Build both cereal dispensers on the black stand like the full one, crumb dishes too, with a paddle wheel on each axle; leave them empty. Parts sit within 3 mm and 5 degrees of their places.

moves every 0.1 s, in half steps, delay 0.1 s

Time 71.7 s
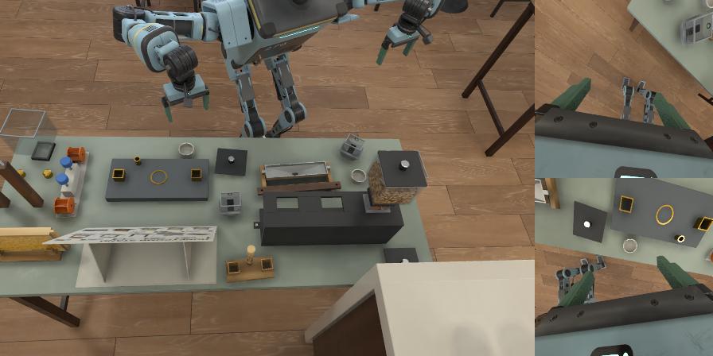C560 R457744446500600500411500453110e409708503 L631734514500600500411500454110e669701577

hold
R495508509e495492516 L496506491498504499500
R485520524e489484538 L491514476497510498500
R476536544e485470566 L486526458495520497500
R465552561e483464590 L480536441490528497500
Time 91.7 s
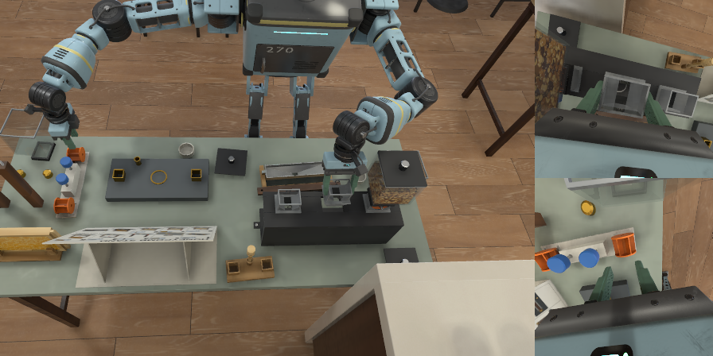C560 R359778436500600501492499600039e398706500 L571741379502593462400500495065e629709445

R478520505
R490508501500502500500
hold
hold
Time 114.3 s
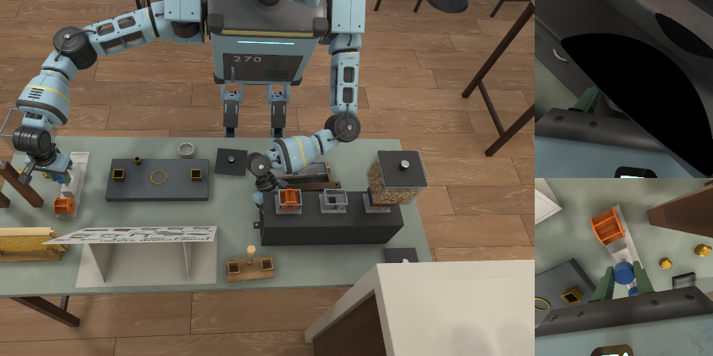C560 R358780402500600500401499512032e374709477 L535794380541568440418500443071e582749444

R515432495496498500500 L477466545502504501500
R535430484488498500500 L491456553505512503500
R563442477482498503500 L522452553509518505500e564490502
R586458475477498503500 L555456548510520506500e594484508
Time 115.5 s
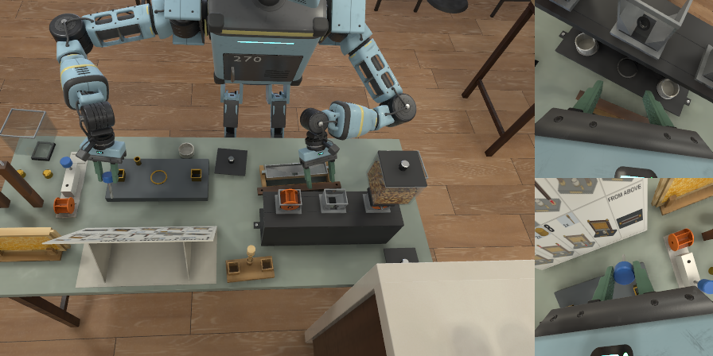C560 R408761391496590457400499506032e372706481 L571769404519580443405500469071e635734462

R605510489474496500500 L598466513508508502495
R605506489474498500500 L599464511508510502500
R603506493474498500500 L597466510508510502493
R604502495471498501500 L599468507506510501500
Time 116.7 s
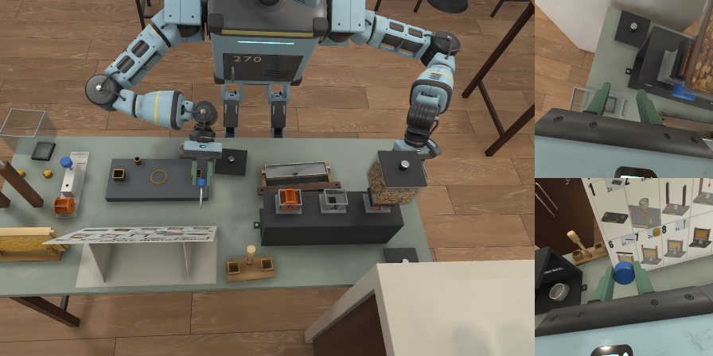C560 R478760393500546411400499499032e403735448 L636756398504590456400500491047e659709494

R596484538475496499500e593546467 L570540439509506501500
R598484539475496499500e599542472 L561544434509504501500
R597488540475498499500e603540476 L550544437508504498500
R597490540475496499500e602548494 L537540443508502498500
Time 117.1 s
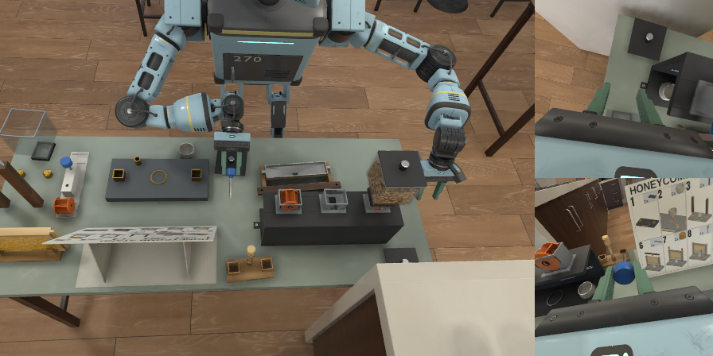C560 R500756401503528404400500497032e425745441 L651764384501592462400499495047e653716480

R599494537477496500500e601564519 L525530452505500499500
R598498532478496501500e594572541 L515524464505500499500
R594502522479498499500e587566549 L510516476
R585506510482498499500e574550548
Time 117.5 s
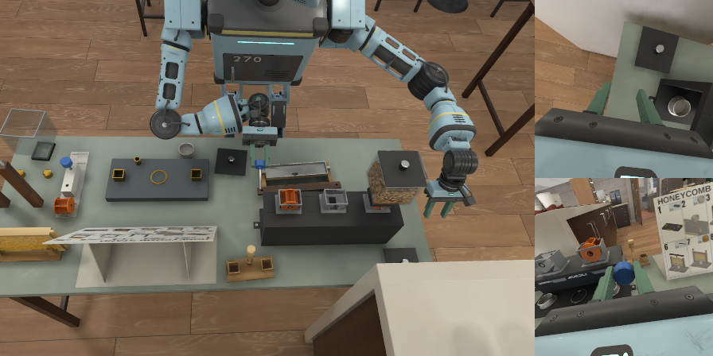C560 R522755408505511401400499495032e446759447 L656770374501594466400500495047e647719469

R571508503485498498500e558538543
R549506497489498498500e539522528
R528506496495498501500
R514502497
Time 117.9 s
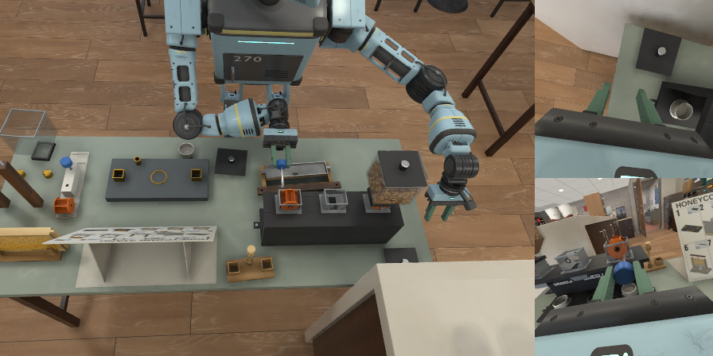C560 R536756409506501400400500494032e456765454 L657771374502594466400500495047e647719469

R505502499
R501500498
hold
hold
R503494495498502499500
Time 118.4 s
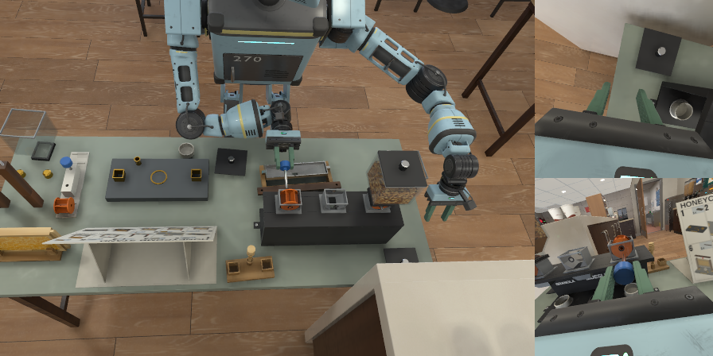C560 R537756408506501400400499494032e457764453 L656771373502594466400500495047e647719469

R505488491
R506486490500502500500
R506486490500504500500
R504490493
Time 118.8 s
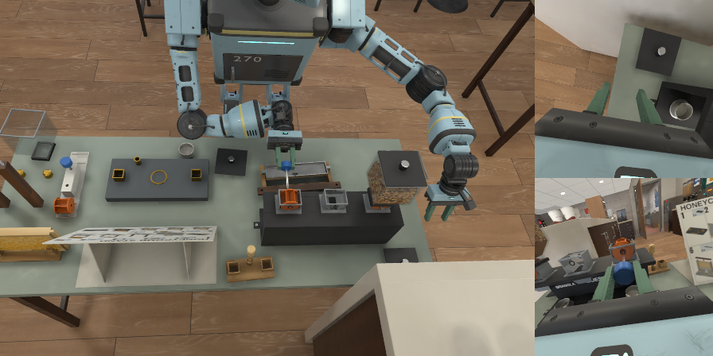C560 R538754406504500400400500496032e459764453 L656771373502594466400500495047e647719469

R502496497
hold
hold
hold
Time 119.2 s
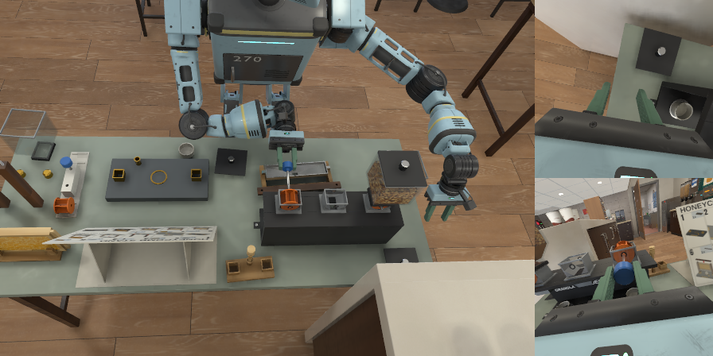C560 R538753406503500400400500497032e460763452 L656771373502594466400500495047e647719469

R498502499502498501500
R498502496502496501500
R498500492
R501500487
R501502482
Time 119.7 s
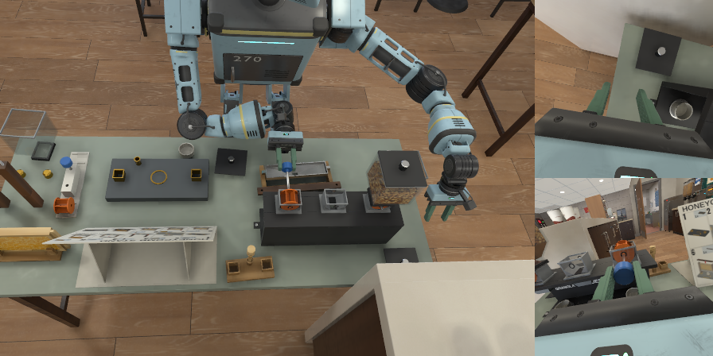C560 R538753404505501400400499495032e458763452 L656771373502594466400500495047e647719469

R501502479
R501500475
R502500471
R503500469e501488487
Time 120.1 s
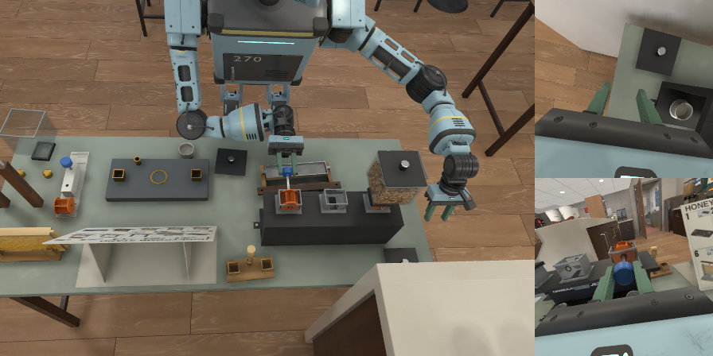C560 R538753399505501400400499495032e458762451 L656771373502594466400500495047e647719469

R502502466e499488486
R502500471e502490489
R501500475
R502500478
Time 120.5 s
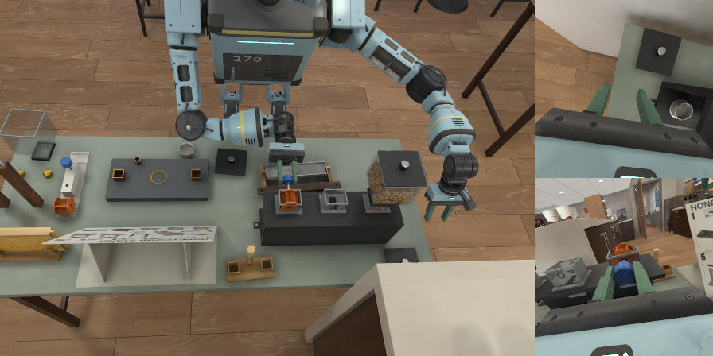C560 R539753392505501400400499495032e458760448 L656771373502594466400500495047e647719469

R501500479
R501502482
R500500484
hold
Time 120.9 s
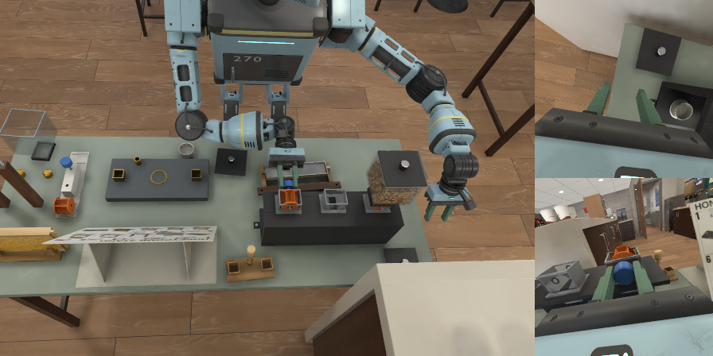C560 R539753388505500400400499495032e459759447 L656771373502594466400500495047e647719469

hold
hold
R499502497500500500519
hold
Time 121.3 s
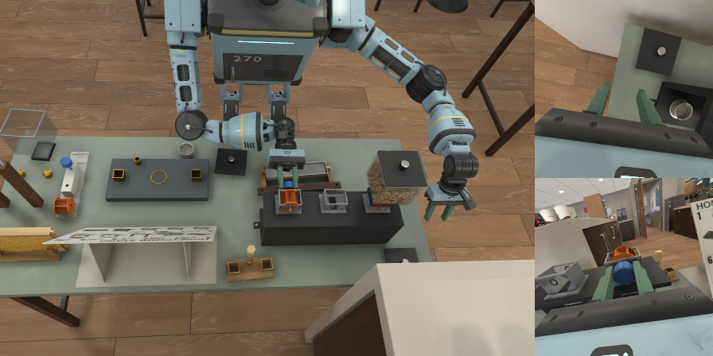C560 R539753388505501400400499495032e459759447 L656771374502594466400500495047e647719469

hold
hold
R500498504
R499498521
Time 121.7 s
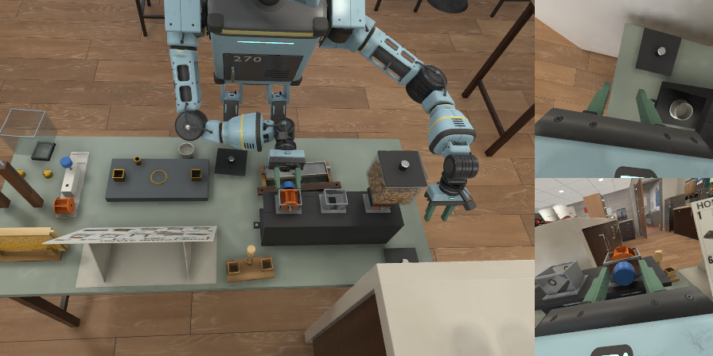C560 R539754387505501400400499495051e459759447 L656771373502594466400500495047e647719469

R495502539503502499500e499508509
R481506550510508499500e498514515
R464510551518514497500e496520521
R438514537524518496500e480522521
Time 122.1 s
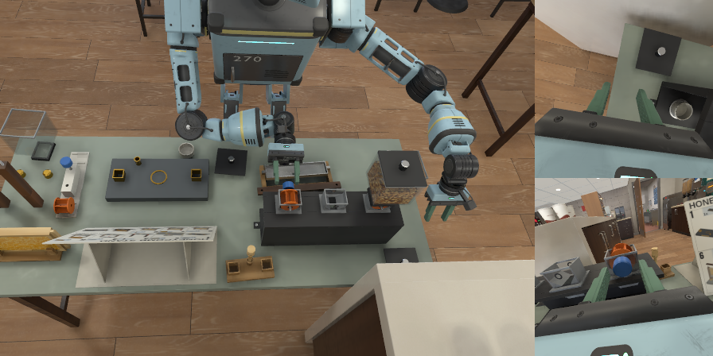C560 R536754396501506400400500499051e458762451 L656771373502594466400500495047e647719469

R414518518526522495500e466530533
R399520504527522493500e459544555
R393520495526522492500e461548572
R388522492523522493500e459538564
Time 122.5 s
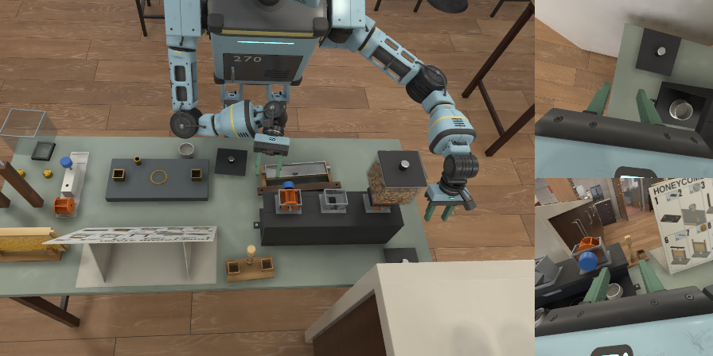C560 R517758400487527404401504514051e450771462 L656771373502594466400500495047e647719469

R390520489521520492500e461526553
R391520487521520492500e463520545
R392518488520520491500e461510530
R392518488518520490500e454502519
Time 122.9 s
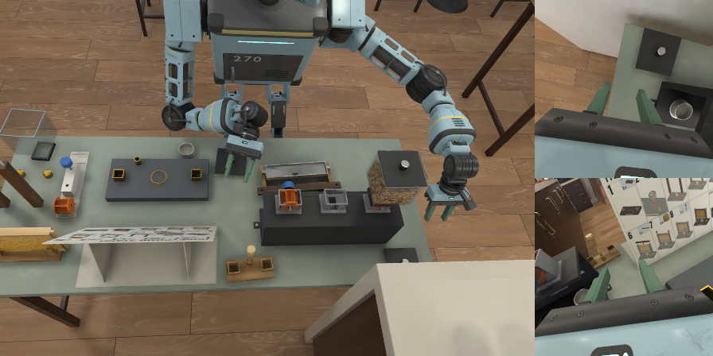C560 R492763398476543413405507530051e441775472 L656771373502594466400500495047e647719469

R391518487518522490500e452498513
R394518489519522488500e455496512
R396516490520522486496e457494513
R393516491518522485500e459494513
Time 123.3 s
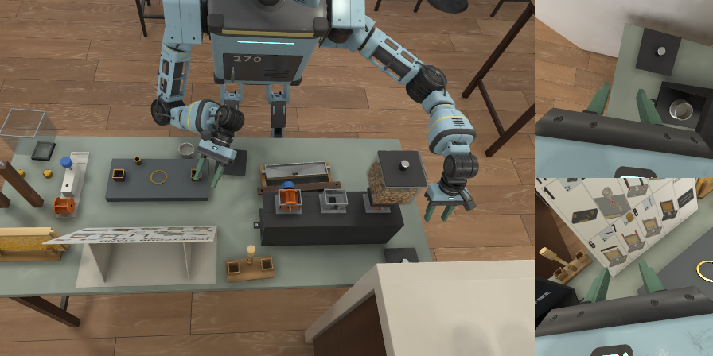C560 R468767395467558425412510546050e430774475 L656771373502594466400500495047e647718469

R392516493518522485497e461494514
R395514495517522484500e465494511
R394512496518524483496e467490508
R394514496516524482500e471490506
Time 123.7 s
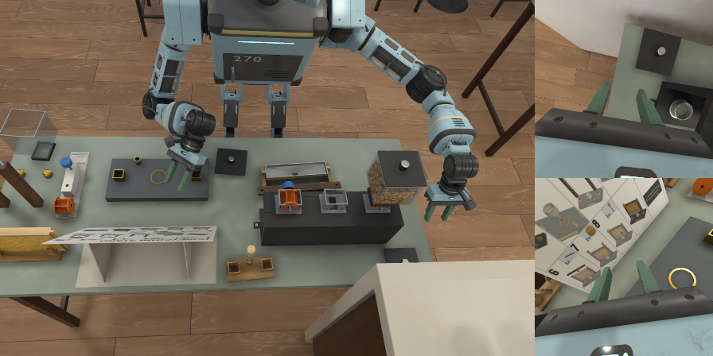C560 R444770394464571440422513562040e422772478 L656771373502594466400500495047e647719469

R395510495514524481500e473490502
R397510496515524479500
R397508496514524478500
R398508494514524478500
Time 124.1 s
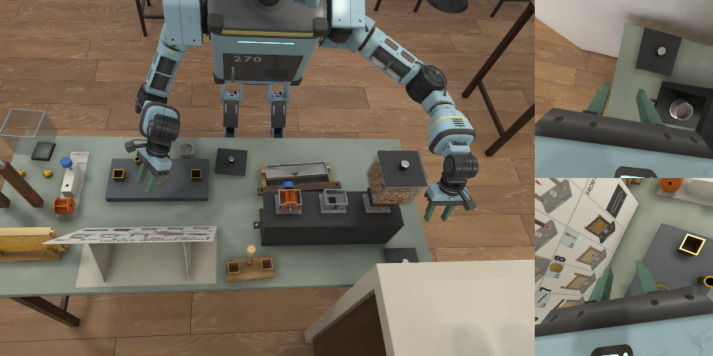C560 R421773393467583456437516576040e417770478 L656771373502594466400500495047e647719469

R398506491512524477497
R399506490509524477500
R399508490507524476500
R401508486507524476500
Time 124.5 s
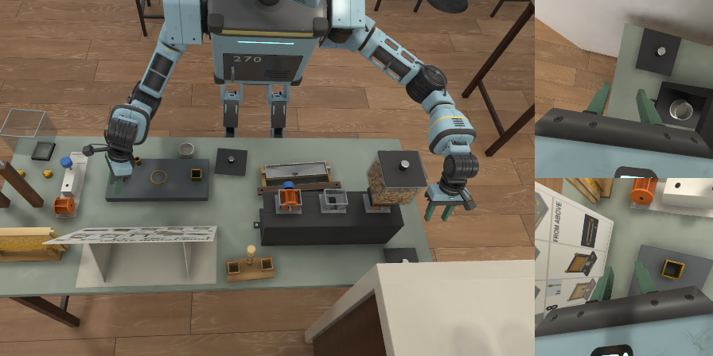C560 R398775392476592468456519588037e412766473 L656771373502594466400500495047e647719469

R402508485506524475500
R403510483503524476500
R404512481502524478500
R410514483502522478500
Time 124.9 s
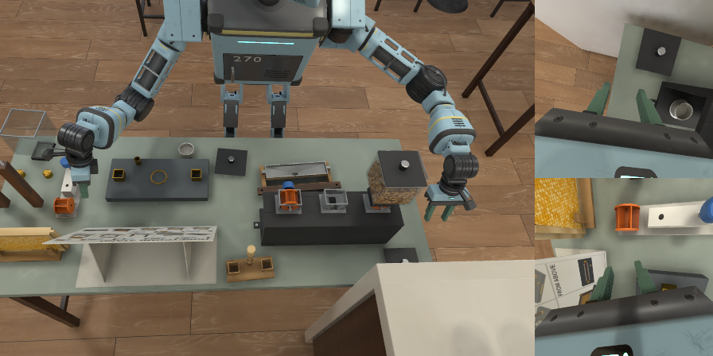C560 R376777388490596475477522595037e406757465 L656771373502594466400500495047e647719469

R421516484499520478500
R440516487499514483500
R460512492499510490500
R480506495
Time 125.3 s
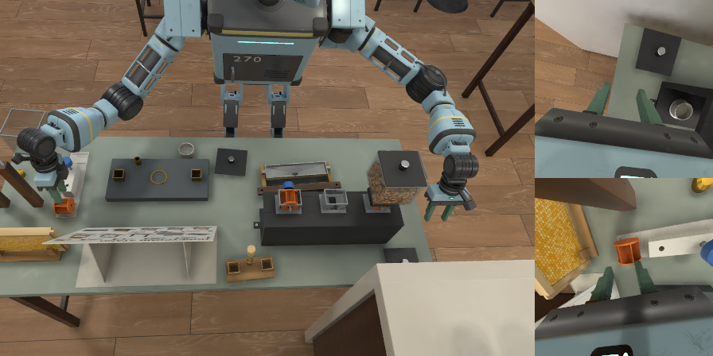C560 R360781386502597476493524597037e401747459 L656771373502594466400500495047e647719469

hold
hold
hold
R502514501
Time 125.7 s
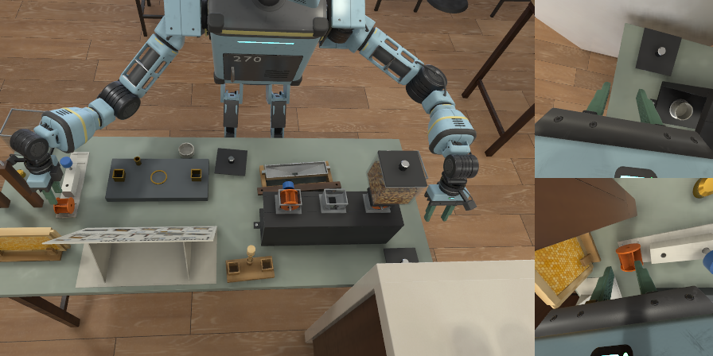C560 R359781385502597476494524597037e401747459 L656771373502594466400500495047e647719469

R501530503
R502540501
R501540498
R500536496
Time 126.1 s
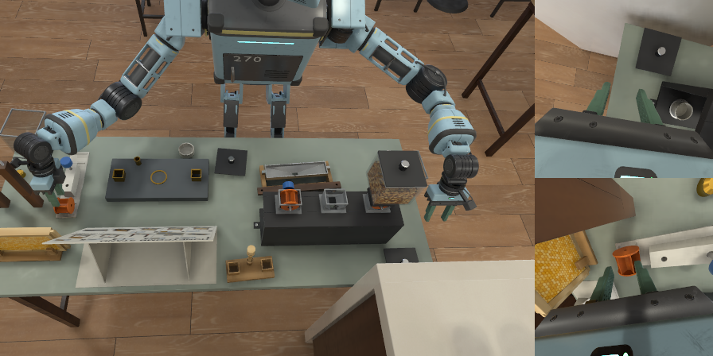C560 R359788385502597476494524597037e402749460 L656771373502594466400500495047e647719469

R501528494
R500516496
hold
hold
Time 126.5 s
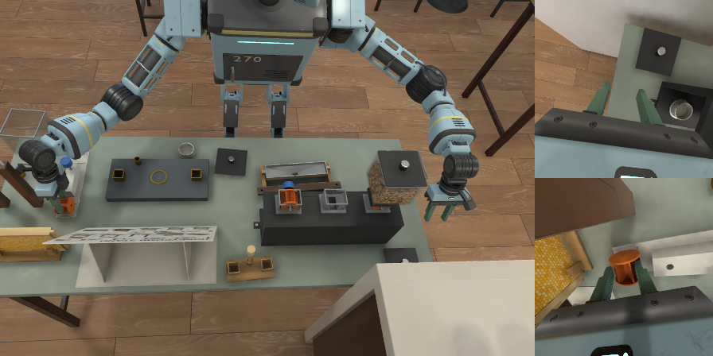C560 R359793384502597476494524597037e403749460 L656771373502594466400500495047e647719469

hold
R500500500500500500463
hold
hold
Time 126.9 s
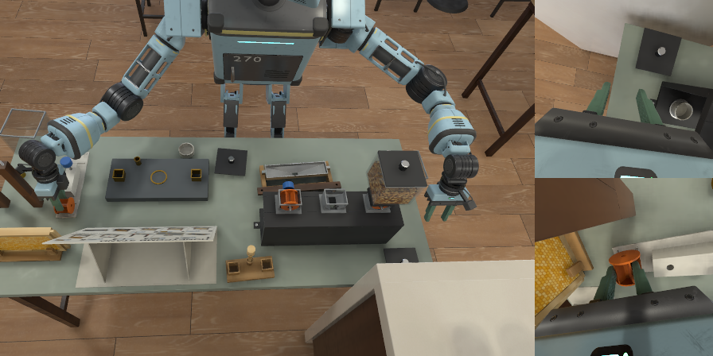C560 R359793384501597476494524597026e403749460 L656771373502594466400500495047e647719469

hold
R500496500
R500478500
R503458499499498502500
R515444498500490507500
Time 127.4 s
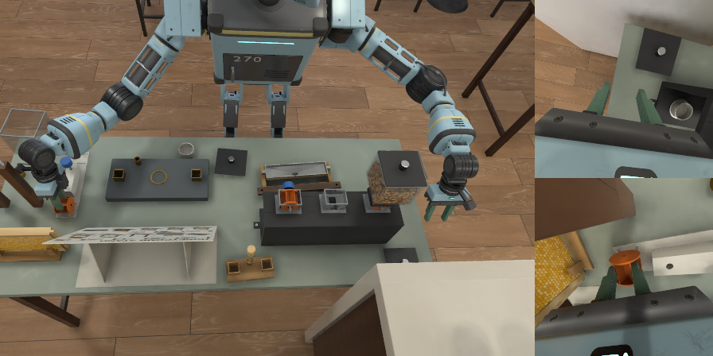C560 R359789384501597476494524597026e402749460 L656771373502594466400500495047e647719469

R532440494499482513500
R559454492497476517500
R584474493496472518500e522536521
R597488494497472517500e527540521
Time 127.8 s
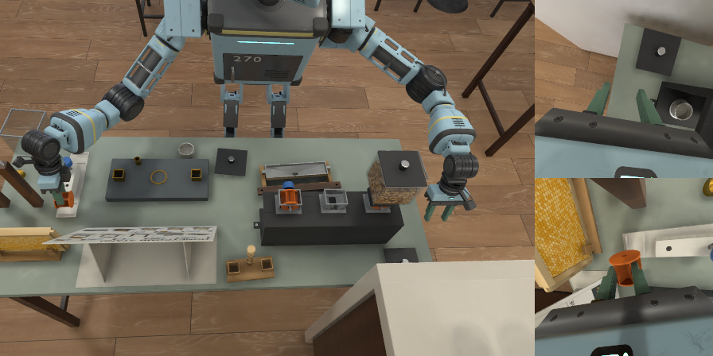C560 R369778383494596474477524594026e405754462 L656771373502594466400500495047e647719469

R605490494497474512500e531536514
R607490497498476508500
R605484501497478505500
R605478505499478502500
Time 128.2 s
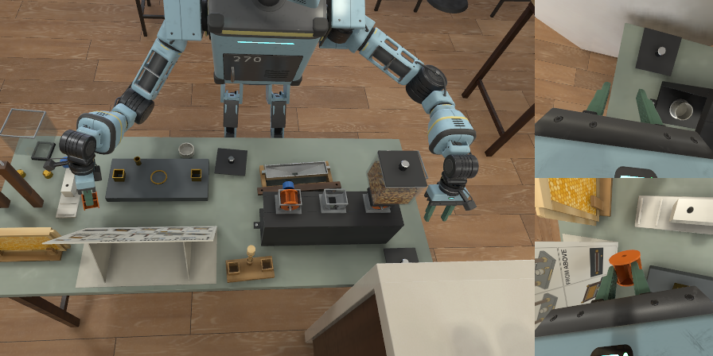C560 R392775382491595469457524587026e413761465 L656771373502594466400500495047e647719469

R602472509501480498500
R603466511501480498500
R600460512502482497500e503492488
R597454514503482495500e457466490
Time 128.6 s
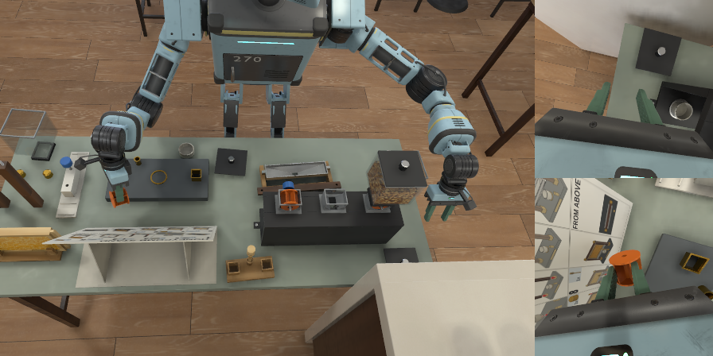C560 R415769384496595468444524579026e417762463 L656771373502594466400500495047e647719469

R595452521503482495500e436448487
R593452524504484493500e443442479
R595450525506484494500e457440467
R592448526506484494500e473440460
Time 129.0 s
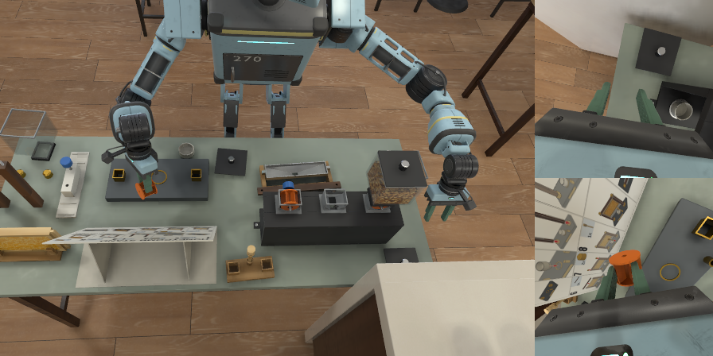C560 R436758388502596470435524572026e406750458 L656771373502594466400500495047e647719469

R589450526506486494500e486442458
R575456522504488493500e497450463
R561464519503490495500e504462467
R548472513503492495500e507470474
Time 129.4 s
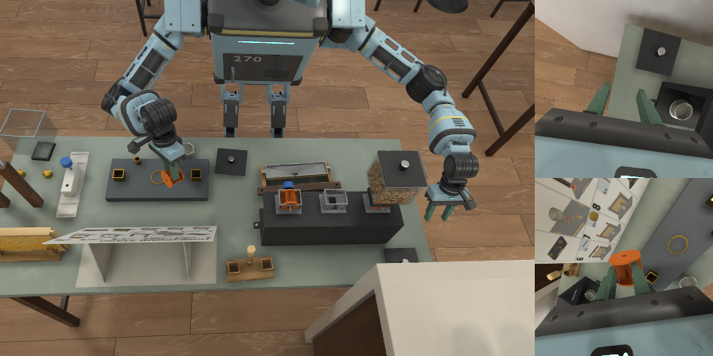C560 R455748393508596474428524566026e404740450 L656771373502594466400500495047e647719469

R536478510502494497500e508478479
R520488505501496498500e505488489
hold
hold
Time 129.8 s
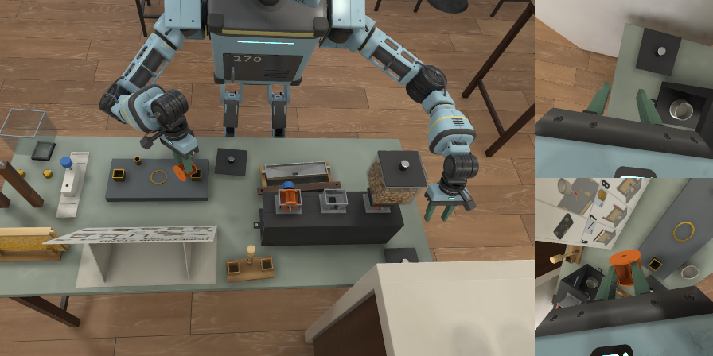C560 R461745395511597476426524563026e406737447 L656771373502594466400500495047e647719469

hold
B501502500
B502507500
B505515501
